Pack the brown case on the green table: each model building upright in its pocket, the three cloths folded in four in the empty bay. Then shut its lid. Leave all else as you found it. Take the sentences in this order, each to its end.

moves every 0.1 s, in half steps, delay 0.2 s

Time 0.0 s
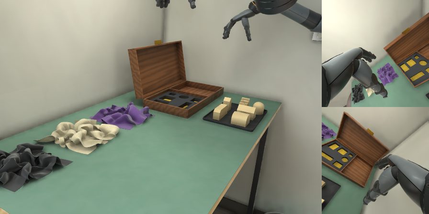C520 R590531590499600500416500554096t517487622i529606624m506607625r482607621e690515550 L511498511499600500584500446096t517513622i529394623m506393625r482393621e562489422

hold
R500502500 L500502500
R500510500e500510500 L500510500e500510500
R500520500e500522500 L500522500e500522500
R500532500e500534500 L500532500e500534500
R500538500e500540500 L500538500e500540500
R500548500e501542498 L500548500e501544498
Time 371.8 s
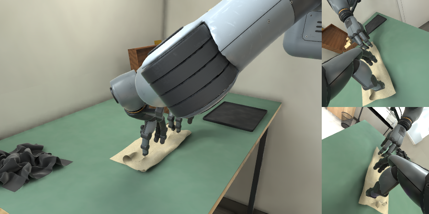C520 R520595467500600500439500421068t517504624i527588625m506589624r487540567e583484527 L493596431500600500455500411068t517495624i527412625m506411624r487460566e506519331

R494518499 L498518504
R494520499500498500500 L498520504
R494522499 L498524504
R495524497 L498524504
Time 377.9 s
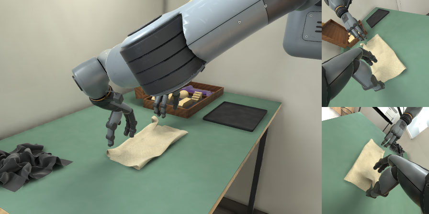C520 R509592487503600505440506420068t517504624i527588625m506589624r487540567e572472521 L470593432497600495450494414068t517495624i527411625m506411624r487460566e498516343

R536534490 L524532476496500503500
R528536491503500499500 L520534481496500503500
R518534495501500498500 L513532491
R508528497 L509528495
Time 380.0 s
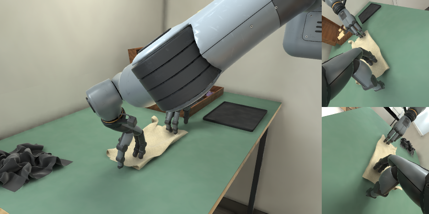C520 R519605485506599509441510420068t517504624i527588625m506589624r487540567e575482523 L477605425495599491450489414068t517495624i527411625m506411624r487460566e503520339

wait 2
R502500501 L500502500
R502502501
L500502500
R500502500 L500502500
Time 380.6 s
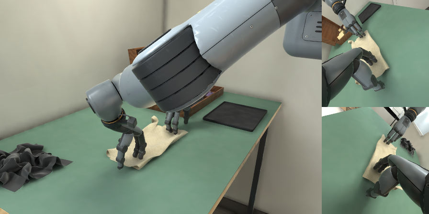C520 R519605485506599509441510420068t517504624i527588625m506589624r487540567e575482523 L477606425495599491450489414068t517495624i527411625m506411624r487460566e503520339

R500502500 L501504498
R500502500
R500502500 Lm500500501
R500504500
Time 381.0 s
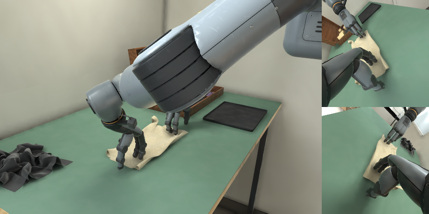C520 R519606485506599509441510420068t517504624i527588625m506589624r487540567e575483523 L477606425494599491450490414068t517495624i527411625m506411624r487460566e503520339

hold
R500502500
hold
Ri500501500
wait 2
R503502499m500501501 L502502496m500499500
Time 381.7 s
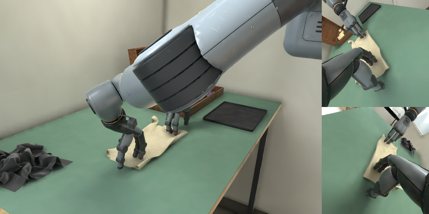C520 R519606485506599508441510420068t517504624i527588625m506589624r487540567e575483523 L477606425494599491450490414068t517496624i527411625m506411625r487460566e503520339

R505502498 L504504495
R509502495 L510504494
R515502492 L516502490
R519504491 L519502487
R519502491m500501500 L518504486
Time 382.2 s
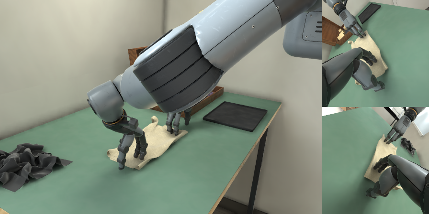C520 R520606484505600508441510420069t517504624i527589625m506589625r487540567e576483523 L478606425494599491450490414068t517496624i527411625m506411624r487460566e503520338

R519502491 L517502488m500499501
R517504492 L519502489
R515502492 L516504490
R514502493 L513504491
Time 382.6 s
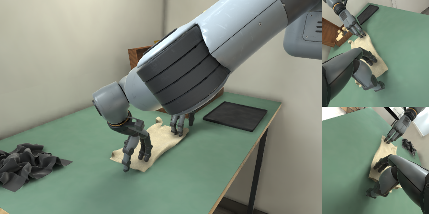C520 R524606483505600508441510420069t517504624i527589625m506590625r487540567e579484525 L482606422494599491450490414068t517496624i527411625m506411625r487460566e504519335

R509502495m500499500 L511504492
hold
Ri500499500
hold
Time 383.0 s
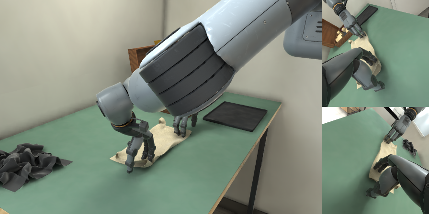C520 R526606481505600508441510420069t517504624i527589625m506590625r487540567e581484526 L484606421494599491450490414068t517496624i527411625m506411625r487460566e505519333

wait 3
R500488500 L501490498
R497474501 L498476499
R484464506 L486464511501502498500m500501499
R472462509 L475462521504504497500
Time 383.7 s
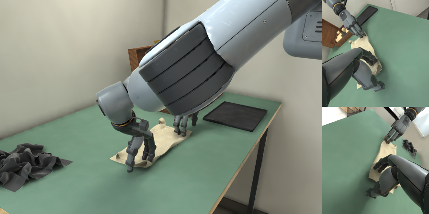C520 R526604482506599508441510420068t517504624i527589625m506589625r487540567e581483526 L484604421495599491450490414068t517496624i527411625m506410625r487460566e505519332

R459464512497500501500 L466466530506504496500
R453468515 L460470534507504494500
R452470517497500501500 L461472537505506494500
R452470517 L461472537506506496500
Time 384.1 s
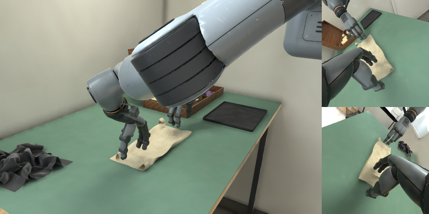C520 R519597484505600507441509420068t517504624i527588625m506589625r487540567e578476524 L478597426497600494448493415068t517496624i527411625m506411624r487460566e503517335

R461476513497500501500 L468476529506506496500
R472482509 L477482520
R484490506 L488490512
L496496505500500500500
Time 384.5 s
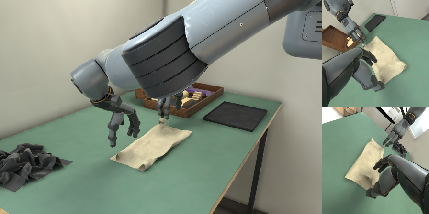C520 R510591487505600506441508420068t517504624i527588625m506589625r487540567e572471521 L471591433500600499444499417068t517496624i527411625m506411624r487460566e499517343

R503500499 L500500500
hold
hold
R500500500
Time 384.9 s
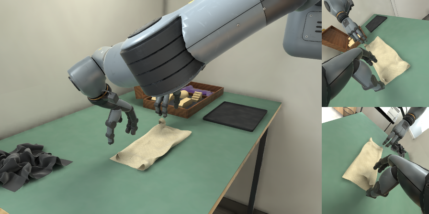C520 R509590487505600506441508420068t517504624i527588625m506589625r487540567e571470520 L470590434500600499444499417068t517496624i527411625m506411624r487460566e498517345

R497504496500498500500t500504500i500495500m500494500
R493508492503496499500t500510500i499490500m500489500
R489514486506492496500t500511500i499490500
R485520480509490495500i500496500m500495500
R482522476509490495500t500502500i500498500m500498500
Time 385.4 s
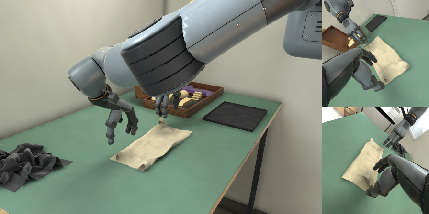C520 R508591486505600507442508419059t517508624i527584625m506584625r487540567e569470519 L470591434500600499444499417068t517496624i527411625m506411624r487460566e498517345

R482524478509490495500t500499500i500498500
R487528485506492496500t500505499i500495499m500496499r500500499
R495536496t500501500i500499500m500499500r500500501
R500538500t500501500r500500501
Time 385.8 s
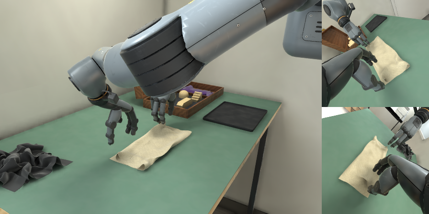C520 R505596482508599513449516415047t517514624i526578625m506578625r487540567e560472511 L470591434500600499444499417068t517496624i527411625m506411624r487460566e498517345

R501530503m500502500
R502520501m500501500
R500508500r500500499
hold
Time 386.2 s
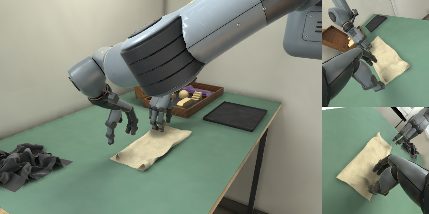C520 R504604482509599514451517415045t517516624i526577625m506577625r487540567e558479509 L470591434500600499444499417068t517496624i527411625m506411624r487460566e498517345

hold
hold
hold
hold
R501500503
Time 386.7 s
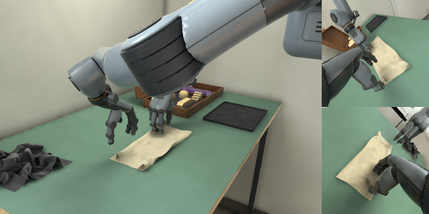C520 R504605482509599515450517415045t517516624i526577625m506578624r487540566e558480509 L470591434500600499444499417068t517496624i527411625m506411624r487460566e498517345

hold
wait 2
R503500504
R504500511
R505500518
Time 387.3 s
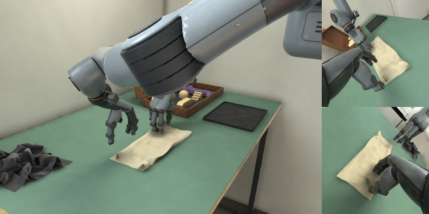C520 R504605482509599515450517415045t517516624i526577625m506578624r487540566e558480509 L470591434500600499444499417068t517496624i527411625m506411624r487460566e498517345

R507500523
R510502527
R510500527
R509500528e512504512
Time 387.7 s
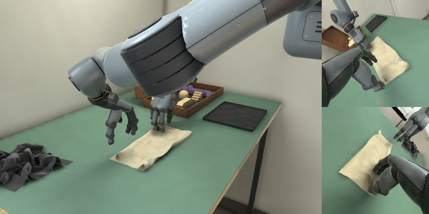C520 R505605485509599515450517415045t517516624i526577625m506578624r487540566e560480511 L470591434500600499444499417068t517496624i527411625m506411624r487460566e498517345

R509500528e517510517
R509502528e520512518
R509502528e519510516
R509500528e517508515
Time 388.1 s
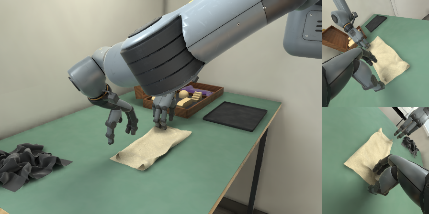C520 R507605491508599515451517415045t517516624i526577625m506578624r487540566e563481514 L470591434500600499444499417068t517496624i527411625m506411624r487460566e498516345

R509502528501498498500e518512513
R509502528e516512512
R508500526e515504509
R507502519e512506508
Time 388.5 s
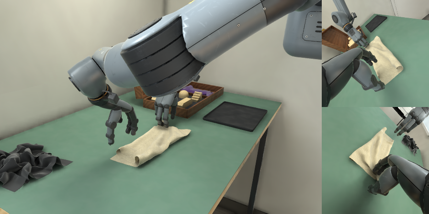C520 R509605498509599515451517415045t517516624i526577625m506578624r487540566e567483517 L470591434500600499444499417068t517496624i527411625m506411624r487460566e498517345

R503500512e511502505
R502500505
R501500503
hold
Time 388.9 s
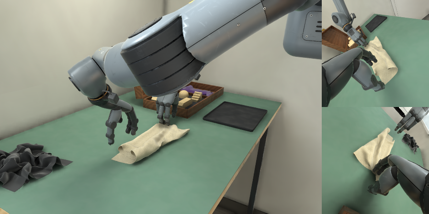C520 R510605502509599515451517414045t517516624i526577625m506578624r487540566e569484519 L470591434500600499444499417068t517496624i527411625m506411624r487460566e498517345

hold
L499516502496500503500
L496534503493498506500
L496544503489496508500
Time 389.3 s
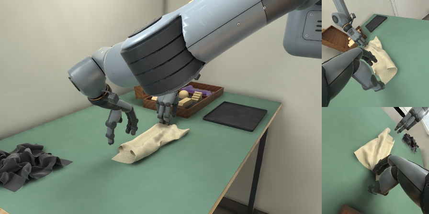C520 R510605502509599515451517414045t517516624i526577625m506578624r487540566e570484519 L470591434500600499444499417068t517496624i527411625m506411624r487460566e498517345

L497548501489496508500
L499544502495496506500
L500538500
L500524500
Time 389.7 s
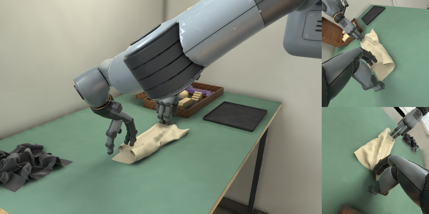C520 R510605502509599515451517414045t517516624i526577625m506578624r487540566e570484519 L469601434495600491447490416068t517496624i527411625m506411624r487460566e499519349

hold
hold
hold
hold
R500502500 L501500498
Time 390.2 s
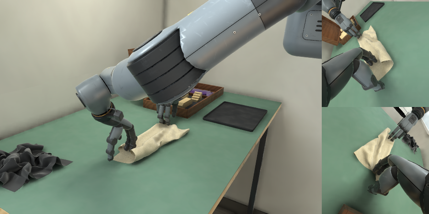C520 R510605502509599515451517414045t517516624i526577625m506578624r487540566e570484519 L469605434494599492447490416068t517496624i527411625m506411624r487460566e500521351

L501502498
Rm500500501 L500504500
R502502501
L500502500
L500502500
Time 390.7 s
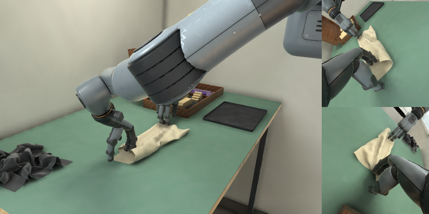C520 R510605502509599515451517414045t517516624i526577625m506578625r487540566e570485519 L469606434494599492447490416068t517496624i527411625m506411624r487460566e500521351

L500502500
L500502500
R500502500m500500499 L500504500m500499501
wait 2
L498502499
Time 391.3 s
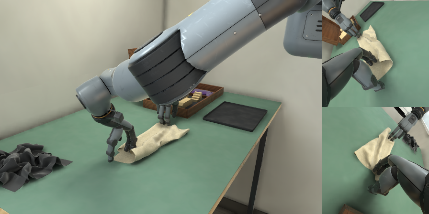C520 R510606502509598515451517414045t517516624i526577625m506578625r487540566e570485519 L469606434494600492447490416067t517496624i527411625m506412624r487460566e500522351

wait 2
R500502500 Lm500498500
R498502499 L500502496
R498502495 L500502491
R500502491i500501499 L500502487
R499502488 L500502480
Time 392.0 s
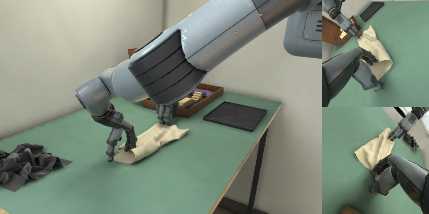C520 R510606502509599515451517414045t517516624i526577625m506578624r487540566e570485519 L469606434494600492447490416068t517496624i527411625m506410624r487460566e500522351

R498502486 L499502478m500500501
R496500485i500503501 L498504477m500501501
R498502486 L499504478
R497502488m500501501 L499504478m500503500
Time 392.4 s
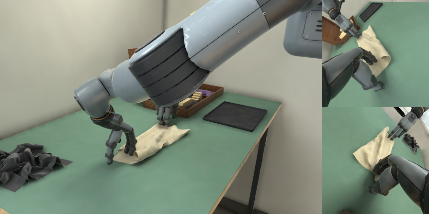C520 R510606500509599515451517414044t517516624i526577624m506577624r487540566e569485518 L469606430494600492447490416069t517496624i527411625m506408625r487460566e500521348

R497502488 L498504477
R498504486 L498504477m500504500
R498504486i500503500 L499502478
R498502486m500502500 L499504478m500504500
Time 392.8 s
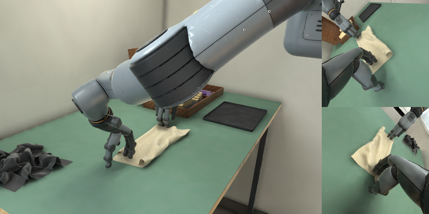C520 R509606497509599515451517414044t517516624i526577625m506577625r487540566e568485518 L469606426494600492447490416069t517496624i527411625m506409625r487460566e501520344

R499502488 L498504481m500504500
R499504493 L499502488
L499502493
Lm500503500
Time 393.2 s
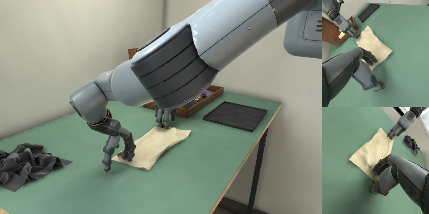C520 R509606494509599515451517414045t517516624i526578624m506578624r487540566e567485517 L469606422494600492447490416068t517496624i527411625m506410625r487460566e502520341

Ri500503501
hold
R500502500t500503500i500499501m500498501 Lt500497500i500503500m500504500
R500494500i500499500m500499500 L498500499t500491500i499509500m500509500
R501482498t501513498i500494499m500494499r500500498 L498496499t500488500i499512500m500512500
R500468496t500501500i500498500m500499500r500500501e508478511 L498490499t500488500i499512500m500512500
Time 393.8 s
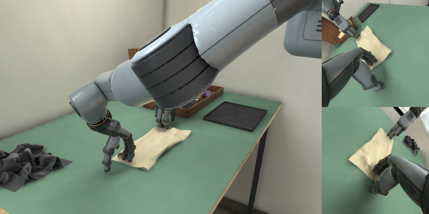C520 R509606494509599515451517414045t517516624i526577625m506577625r487540566e567485517 L469606421494600492447490416067t517495624i527412625m506412625r487460566e502520341

R499460488499502502500t501509498i500494499m500495499r500500499 L499484502t500498500i500501500m500501500
R497462468496502503500t500497500i500499500m500499500r500500501 L501480503t501490499i500505500m500505499r500500499
R496468447495502502500t500497500m500499500 L502478505t500499500i500503500m500503500r500500501
R495474436494504504500t499495501i500502500 L500482504501502498500t500497500
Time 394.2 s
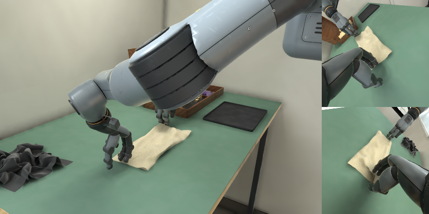C520 R509600493508599515451517415034t517523623i526573625m506574624r487540566e569480519 L468604421494599491447490416043t517483624i526424625m506424625r487460566e502519340

R495476431494504504500 L497484507t500493499i500504499m500504499r500500499
R495476431494502504500 L498486514501504498500t500499500i500501500m500501500r500499500
R496478434494502504500 L499488517504506497500i500499500m500499500r500500501
R494486433494502504500 L498490519504506497500r500500501
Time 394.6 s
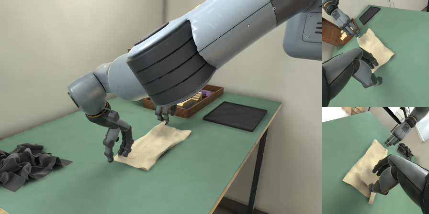C520 R508594480506599511448512415036t517520623i526573624m506573624r487540566e568476518 L468600422495600492446490416035t517479623i526428624m506427624r487460567e501518339

R488492430494502504500 L497490521504504497500i500499500
R488500428494500504500 L497490521504504497500
R485504429 L495492520504504497500
R485506429496500503500 L497492521504506497500
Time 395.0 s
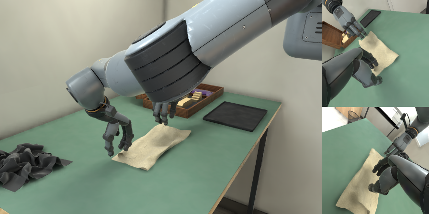C520 R506590465504600506447507416037t517520623i526573624m506573624r487540566e566475516 L468597427496600495443493418036t517479623i526427624m506427624r487460567e500518343

R482504430 L497490521
R486506431496500503500 L495490520501504498500
R484504431496500503500 L497490521504506497500
R487504439496500503500 L499492517
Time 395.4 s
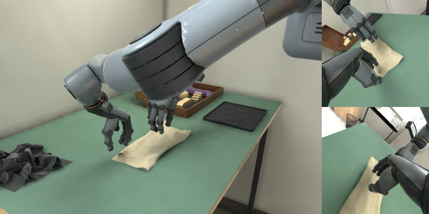C520 R503591449502600504447504415037t517520623i526573624m506573624r487540566e560479511 L467596431498600497440496420036t517479623i526427624m506427624r487460567e498519347

R489504448 L498492514503504499500
R492504461497500501500 L499496513
R495500473 L498498508501502498500
R498500486
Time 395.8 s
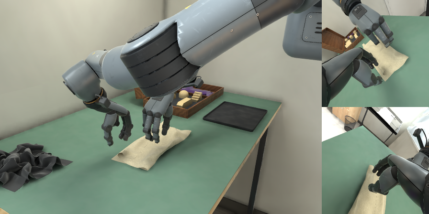C520 R500592436501600502447502415037t517520623i526573624m506573624r487540566e555482504 L466594435499600499437499422036t517479623i526427624m506427624r487460567e497519351

R500500496499500502500 L499498502
hold
hold
R495506496500498500500 L503506499503502499500
